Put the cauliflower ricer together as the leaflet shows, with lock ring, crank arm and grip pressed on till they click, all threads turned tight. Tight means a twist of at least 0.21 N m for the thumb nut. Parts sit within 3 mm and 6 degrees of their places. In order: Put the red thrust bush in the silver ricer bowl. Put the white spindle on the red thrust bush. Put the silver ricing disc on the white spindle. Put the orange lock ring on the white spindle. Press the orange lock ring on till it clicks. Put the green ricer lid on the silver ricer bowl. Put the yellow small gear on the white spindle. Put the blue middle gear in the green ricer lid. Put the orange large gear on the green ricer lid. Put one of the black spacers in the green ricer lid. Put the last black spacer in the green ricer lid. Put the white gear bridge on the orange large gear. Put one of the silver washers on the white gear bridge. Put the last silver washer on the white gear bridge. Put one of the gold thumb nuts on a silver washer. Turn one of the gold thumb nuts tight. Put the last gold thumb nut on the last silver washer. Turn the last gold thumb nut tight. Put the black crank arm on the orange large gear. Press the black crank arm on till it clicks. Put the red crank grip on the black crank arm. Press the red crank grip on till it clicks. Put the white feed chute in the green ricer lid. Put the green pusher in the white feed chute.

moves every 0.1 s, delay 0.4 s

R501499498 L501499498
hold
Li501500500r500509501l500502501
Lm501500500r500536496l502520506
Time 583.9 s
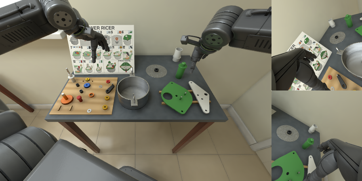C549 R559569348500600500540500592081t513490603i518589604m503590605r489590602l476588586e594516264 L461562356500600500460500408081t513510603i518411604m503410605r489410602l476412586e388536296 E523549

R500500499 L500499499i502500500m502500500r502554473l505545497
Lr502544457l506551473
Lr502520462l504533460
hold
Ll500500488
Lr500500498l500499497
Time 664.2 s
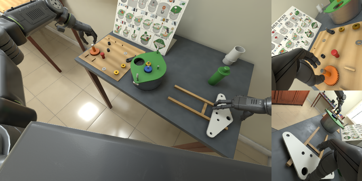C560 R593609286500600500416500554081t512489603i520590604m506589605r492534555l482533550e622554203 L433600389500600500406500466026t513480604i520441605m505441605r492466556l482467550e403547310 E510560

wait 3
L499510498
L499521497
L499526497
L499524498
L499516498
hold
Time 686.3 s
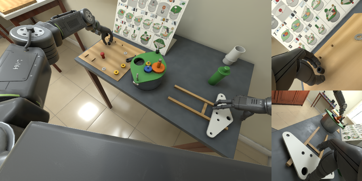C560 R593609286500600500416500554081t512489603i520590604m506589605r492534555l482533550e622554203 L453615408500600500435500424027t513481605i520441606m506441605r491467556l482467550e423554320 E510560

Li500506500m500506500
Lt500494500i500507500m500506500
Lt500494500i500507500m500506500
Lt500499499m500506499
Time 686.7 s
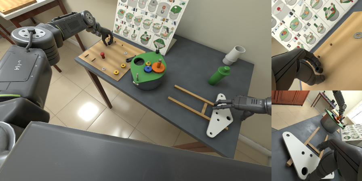C560 R593609286500600500416500554081t512489603i520590604m506589605r492534555l482533550e622554203 L453616408500600500435500424023t513479605i520443606m506442605r491467556l482467550e423555320 E510560

Lt500494498i499503499m500502499
Lt501488496i499503498m499503498r500500498l500500498
L499498499t502483495i499504498m499504498l501500498e503496501
L500490498t501485495i499506497m499505497r500500497
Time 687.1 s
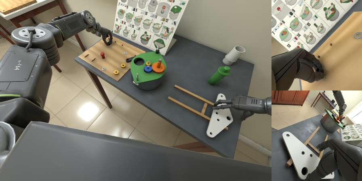C560 R593609286500600500416500554081t512489603i520590604m506589605r492534555l482533550e622554203 L453616408500600500435500424013t513474606i520450606m506448606r491467556l482467550e423555320 E510560

L502479495500501500500t501487496i499507497m500506497l501500498
L507466485500503500500m500507497r500500498
L513458472500506500500r500500498l500500498
L519455459500508500500
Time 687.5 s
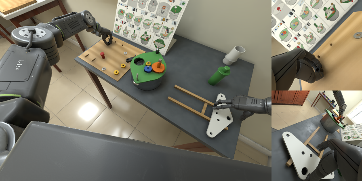C560 R593609286500600500416500554081t512489603i520590604m506589605r492534555l482533550e622554203 L453616407500600500435500424011t513472604i520449606m505448606r491467554l482467549e423555320 E510560

L524456450500509500500i498507498r500500498l500500498
L526459445499510500500e469463479
L528462443499511500500r500499498l501499498
L529465441499512499500
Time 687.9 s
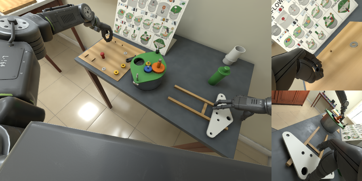C560 R593609286500600500416500554081t512489603i520590604m506589605r492534555l482533550e622554202 L456606403500600500433500426010t513472604i521450605m505448605r492467551l482467547e418548318 E510560

L530467440499513499500
L530468439499514499500r500499498l500499499
L531470439499514500500e488481485
L531472438499514500500e491482487
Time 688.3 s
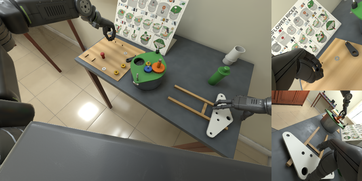C560 R593609286500600500416500554081t512489603i520590604m506589605r492534555l482533550e622554203 L464593387499600501425500434010t513472604i520450606m505448605r492466549l482466545e407536312 E510560

L531473438499514500500e494483489
L531475438499514500500e496483490
L531477437499513500500
L532479436499513500500
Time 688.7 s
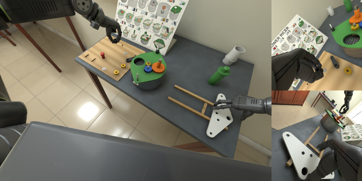C560 R593609286500600500416500554081t512489603i520590604m506589605r492534555l482533550e622554203 L474583368500600501416500445010t513472604i520450606m505448605r492465548l482465543e401529306 E510560

L532482436499512500500
L533486435499512500500
L532491437500511500500e511481500
L528502444500509499500
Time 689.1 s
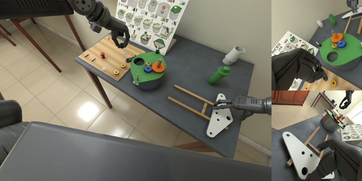C560 R593609286500600500416500554081t512489603i520590604m506589605r492534555l482533550e622554203 L484575348500600501409500458010t513472604i520450606m505448605r492465547l482465543e399523303 E510560

L522513454499507499500t500488496r500499499l500500499
L514523469499505499500
L507526483
L502521492
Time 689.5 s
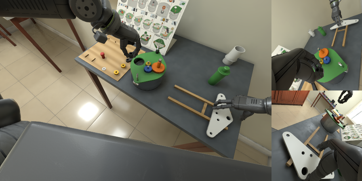C560 R593609286500600500416500554081t512489603i520590604m506589605r492534555l482533550e622554203 L494571329499600501405500469010t513472604i520450606m505448605r492465547l482465543e401518302 E510560

hold
hold
hold
hold
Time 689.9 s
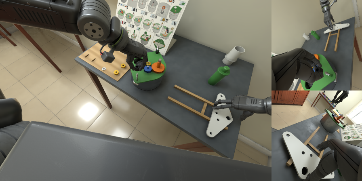C560 R593609286500600500416500554081t512489603i520590604m506589605r492534555l482533550e622554203 L499578319500600500403500474010t513472604i520450605m505448605r492464547l482465542e404517304 E510560

hold
hold
L499500500
L499500501
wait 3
L499504498501500501500
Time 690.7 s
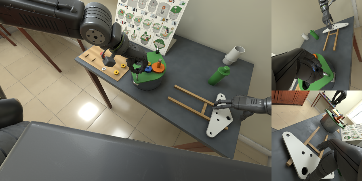C560 R593609286500600500416500554081t512489603i520590604m506589605r492534555l482533550e622554203 L499580319500600500403500474010t513472604i520450605m505448605r492464547l482465542e405518305 E510560

L499507497
L499511497
L499512498e503501503
L499515499e503503504
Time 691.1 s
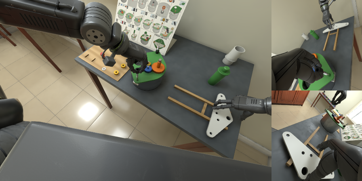C560 R593609286500600500416500554081t512489603i520590604m506589605r492534555l482533550e622554203 L499580319500600500403500474010t513472604i520450605m505448605r492464547l482465542e405518305 E510560

L499517499e504505505
L499519499e504507506
L499520499e504508506
L499519499e503508506
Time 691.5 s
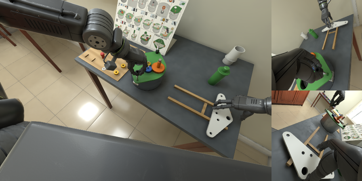C560 R593609286500600500416500554081t512489603i520590604m506589605r492534555l482533550e622554203 L499584319499600501403499475010t513472604i520450605m505448605r492464547l482465542e405518305 E510560

L499517499e503509506
L499511499e502505504
hold
hold
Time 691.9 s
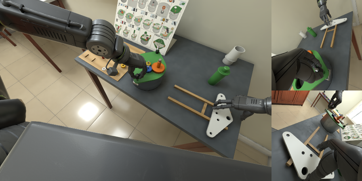C560 R593609286500600500416500554081t512489603i520590604m506589605r492534555l482533550e622554203 L499589319499600501403499474010t512472604i520450605m505448605r492464547l482465542e407520307 E510560

hold
hold
R499508498 Lt500494499i499504499m500503499
R499516497500501500500 L499499499t501500500i500500501m500501500
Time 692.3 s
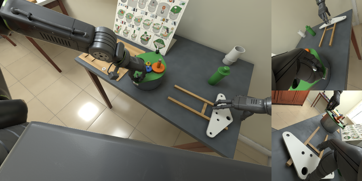C560 R593609286500600500416500554081t512489603i520590604m506589605r492534555l482533550e622554203 L499594319499600501403499475010t512472604i520450605m505448605r492464547l482465542e407522308 E510560

R499520497 Lt500501500i500499500m500499500
R499519498 Lt500501500i500498500m500498500
R499513499 Lt500501499i500498499m500497499
Lt500502500i500497500m500497500
Lt500508500i500491500m500492500r500501501l500501502
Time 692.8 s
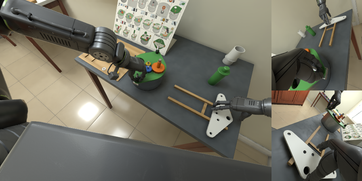C560 R593612286500600500416500555081t512489603i520590604m506589605r492534555l482533550e622554203 L499594319499600501403499475013t512474605i520449606m505448606r492464547l482465542e407522308 E510560

R499500499t500503501i500494501m500497500 Lm500494500r500501505l500501504
Rt500505501i500492501m500494500 Lr500501504l500501503
Ri500493501 Lr500501506l501501505
Ri500499500m500494500
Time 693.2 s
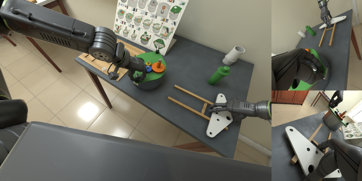C560 R593616285500600500416500555081t512489603i520590604m506589605r492534555l482533550e623554204 L499593319499600501403499475018t512476605i520446606m505444605r492464547l482465542e407522308 E510560

Rt500506502i500498501m500499501 Lr500500504
Rt500511502i500495501m500497500r500500499l500500499
Rt500515503i499492502m500495501r500500497l501500498 Ll500500501
Ri499492501
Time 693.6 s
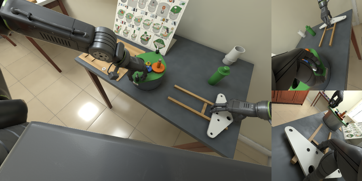C560 R593616285500600500416500555079t512492604i520583605m506584605r492534555l482533550e623554204 L499593319499600501403499475031t512482605i520439606m505439605r492466552l482467547e407522308 E510560

Rm500494500l501500498 L499497499
Rt501512502r500500498l500500498 L499488499
Rr500500498l500500498 L498476499
L495465502
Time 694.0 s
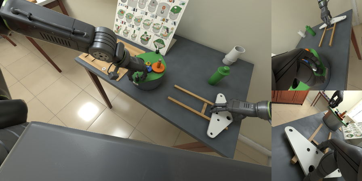C560 R593616285500600500416500555077t512495605i520584605m506584605r492534553l482533549e623554204 L499593319499600501403499475031t512483605i520439606m505439605r492466555l482467550e407522308 E510560

Rt501513502r499500498l500500498 L489460507500501500500t500502500i500498500m500498500
L475466517500502500500t500504500i500495500m500495500
Rr500500498l500501498 L461478528500504499500
L450493536500505499500e464524479
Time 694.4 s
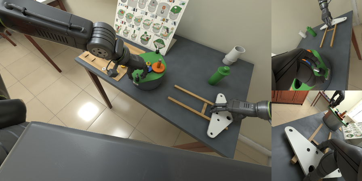C560 R593616285500600500416500555076t512494605i520583605m506583605r492534551l482533546e623554204 L499589319499600501403499474031t512483605i520439606m505439605r492466555l482467550e407521307 E510560

L444505539500505500500
Rr500501499l500501499 L443513540500506500500
R499498499 L443519540500506500500
R498489500 L444524539500506500500
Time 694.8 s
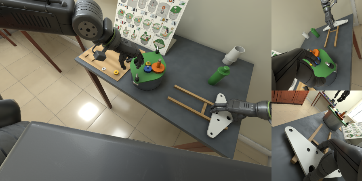C560 R593616286500600500416500555076t513494605i520583605m506584605r492534549l482534544e622554204 L491579325500600501403500477039t512486605i520435606m505435605r492466555l482467550e399521302 E510560

R495478502 L445528539500506501500
R485465509t500512502r499501499 L447533537500505501500e494520498
R474455517500499500500 L451536534500505501500e498515501
R463452525 L461535527
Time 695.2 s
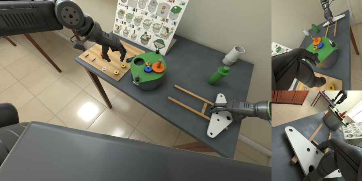C560 R593616285500600500416500555076t513494605i520583605m506583605r492535548l482535543e623554204 L474584338500600500401500483040t512486605i520434606m505434605r492466555l482467550e390530296 E510560

R456453530 L473531519
R451456533 L484522511501502501500
R448459535
R446462536 L497504501
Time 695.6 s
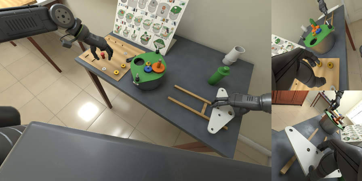C560 R589607288500600500416500555076t513494605i520583605m506583605r491535547l482535543e623553206 L459592349500600500401500488040t512486605i520434606m505434605r492466555l482467550e387537295 E510560

R445464537501499501500e497471569 L499501499500500500500
R444466537
R444467538
R443469538500499500500
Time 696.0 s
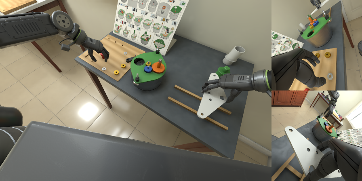C560 R573591300501600500416501554076t513494605i520583605m506583605r491536547l482535543e627548221 L452601354500600500400500491040t512486605i520434606m505434605r492466555l482467550e387540295 E510560

R442471539
R441474540e466471567
R440477540501499501500e461471562
R440481541
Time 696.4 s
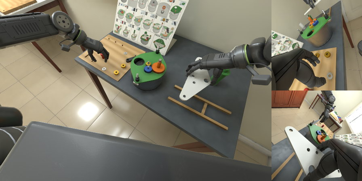C560 R556581312501600500416501554076t513494605i520583605m506583605r491536547l482535543e625539243 L452601354500600500400500490040t512486605i520434606m505434605r492466555l482467550e387540295 E510560

R441486540
R447498536
R457510530
R472521520
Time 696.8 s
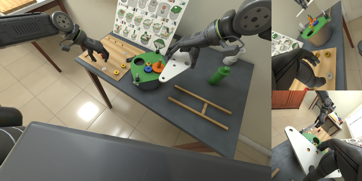C560 R537573325501600499415501553076t513494605i520583605m506583605r491536547l482535543e616529264 L452601354500600500400500490040t512486605i520434606m505434605r492466555l482467550e387540295 E510560

R486527510e487510516
R496522503e495507507
R500513500
hold
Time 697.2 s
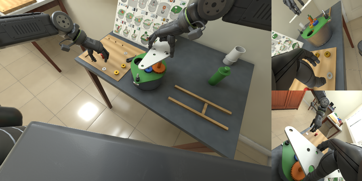C560 R521572336501600499415501552076t513494605i520583605m506583605r491536547l482535543e602525280 L452601354500600500400500490040t512486605i520434606m505434605r492466555l482467550e388540295 E510560

hold
hold
hold
hold
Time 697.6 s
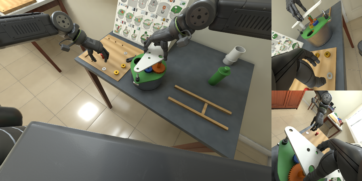C560 R518579338500600500415500552076t513494605i520583605m506583605r491536547l482535543e599527284 L452601354500600500400500490040t512486605i520434606m505434605r492466555l482467550e387540295 E510560

hold
R503500498 L502498498
L503498498
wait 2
Rt499512502i500492502m499494501r500501500
R501499499
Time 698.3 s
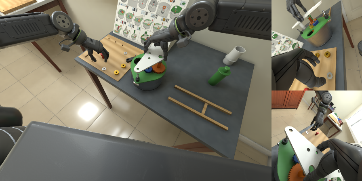C560 R519579338500600500415500552076t513494605i520583605m506583605r491536547l482535543e599527284 L452601354500600500400500490040t512486605i520434606m505434605r492466555l482467550e387540295 E510560

hold
hold
Lt501502500i500498500m500502499
Lt501508501i498491501m499513492
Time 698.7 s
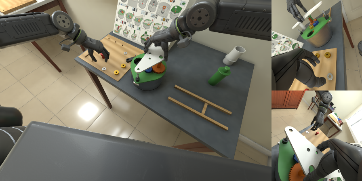C560 R519579338500600500415500552076t512494605i520583605m505584605r491536547l482535543e599527284 L453600353500600500400500490040t512486605i520434606m505434605r492466555l482467550e387540295 E510560

Lt500517500i495483500m499526477
Lt500520499i495481498m500525465
Lt500516498i495487497m501515471
Li497493498m501504481
Rt501512502m500495500
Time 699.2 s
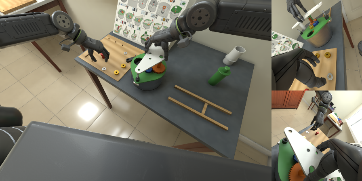C560 R519579338500600500415500552076t512494604i520583606m505583606r491536547l482535543e599527284 L453600353500600500400500490042t513489605i520431606m505438603r492466555l482467550e387540295 E510560

Lm500500496
Lt500499500i500502500m500500498
R500501498500501500500 L500502499t500494501i499507502
R500504498499502500500 L500506499t500491498i499511496
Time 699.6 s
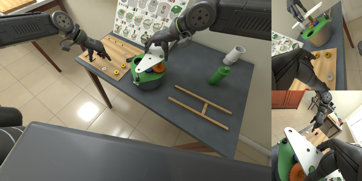C560 R519579338500600500415500552076t512494604i520583606m505583606r491536547l482535543e599527284 L453600353500600500400500490059t513509604i514412604m505463567r492466555l482467550e387540295 E510560

R499508498 L500509499t500488494i500515489
R500510498 L501510499t500487487i500512486
R500513498 L501511499t500489488i501510490
R501515498t502512502 L501511498t500489492i501509496
